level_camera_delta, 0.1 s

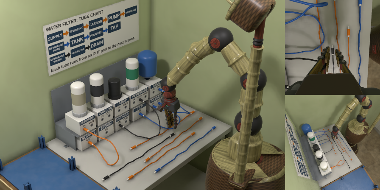R 167 1343 1995, 12 98 13, 73 0 -69, 20. Camera 1418, 0 50 87, 100 0 0

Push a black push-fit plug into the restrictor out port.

R488528488500501500500
